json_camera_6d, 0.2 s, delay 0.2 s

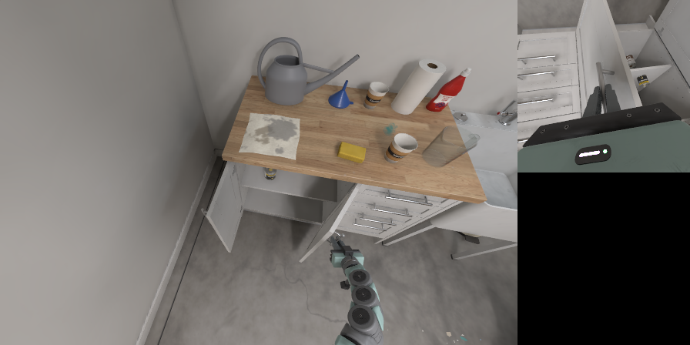R 338 298 914, 0 -28 96, -100 1 0, 12. Base. Head 0 58. Camera 1665, 0 -53 -85
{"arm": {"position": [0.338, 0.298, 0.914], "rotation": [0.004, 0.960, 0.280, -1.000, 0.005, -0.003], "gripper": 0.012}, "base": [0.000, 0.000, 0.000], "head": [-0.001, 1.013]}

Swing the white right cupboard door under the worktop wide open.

{"arm": {"position": [0.429, 0.326, 0.899], "rotation": [0.022, 0.960, 0.279, -0.999, 0.029, -0.018], "gripper": 0.000}, "base": [0.000, 0.000, 0.000], "head": [-0.001, 1.013]}
